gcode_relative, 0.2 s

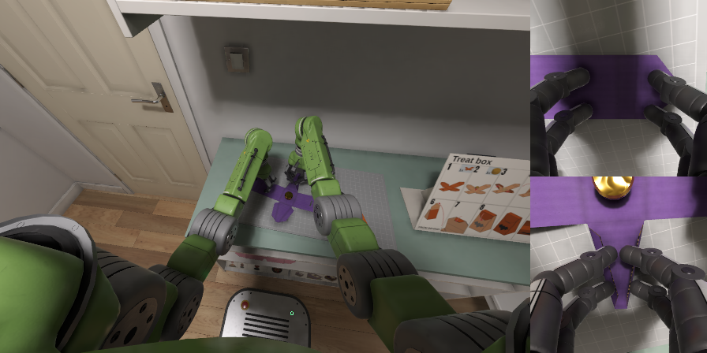R 603 -50 832, -13 4 -99, 31 95 0, 1, tips 19 -8 146, 18 9 146, -18 18 147, -18 -12 146. L 562 99 821, 1 -1 -100, 31 95 0, 50, tips 18 33 147, 18 -34 147, -18 -33 146, -18 33 147. Base. Camera 106 11 1515, 58 9 -81, 15 -99 0

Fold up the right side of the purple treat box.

T1 G91 G1 X0.0 Y0.0 Z0.0 A0.0 B0.0 C0.0 S4.1
T1 M100 (thumb) 0.0 1.1 0.1
T1 M100 (ring) 0.0 2.8 0.5
T2 G91 G1 X0.0 Y0.0 Z0.0 A0.0 B0.0 C0.0 S47.6
